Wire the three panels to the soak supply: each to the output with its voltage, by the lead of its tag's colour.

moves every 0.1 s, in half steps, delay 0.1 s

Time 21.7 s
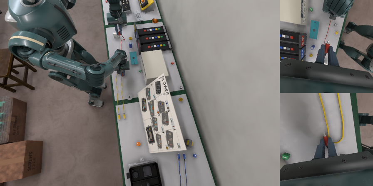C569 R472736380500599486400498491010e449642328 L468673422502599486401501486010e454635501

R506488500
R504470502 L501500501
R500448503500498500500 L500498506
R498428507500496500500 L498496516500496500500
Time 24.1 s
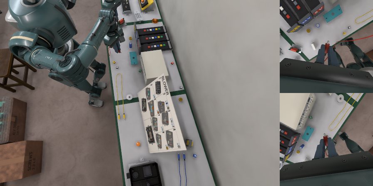C569 R470668383512599492444500417010e440610317 L461668445512599492444500417010e440631521

R501500469500462500500 L492500488499464501500
R499500467500462500500 L492500488500462500500
R499500467500464500500 L490500487500462500500
R501500469500464500500 L492500486500462500500
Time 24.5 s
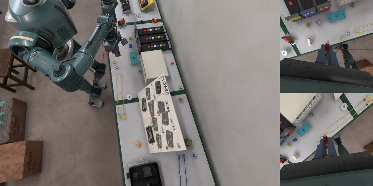C569 R470668376513599496470500405010e435612310 L460668443513599496470500405010e443630518

R501500469500462500500 L492500488500464500500
R499500467500462500500 L492500488500462500500
R499500467500464500500 L490500487500462500500
R501500472500466500500 L490500490500468500500
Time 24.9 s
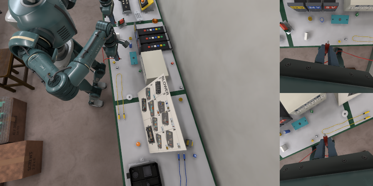C569 R470668369514599500497500400010e431615302 L458668440514599500498500400010e446629514

R501500477500470500500e481502480 L492500491499472501500
R499500484500480500500e485500484 L494500494499480501500
R499500490500488500500 L497500497500488500500
L499500499500494500500
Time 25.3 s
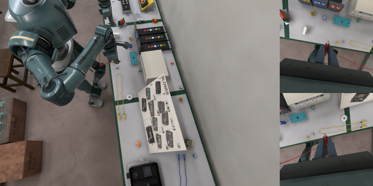C569 R470668364513599502516500401010e426617298 L456668438514599502516500401010e448627511

R501500499
hold
hold
hold
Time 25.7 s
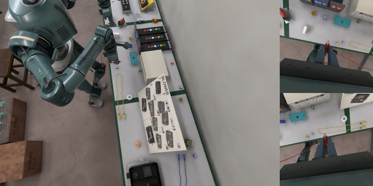C569 R470668364513599502518500402010e426617297 L456668438514599502518500402010e448627511

hold
hold
hold
hold
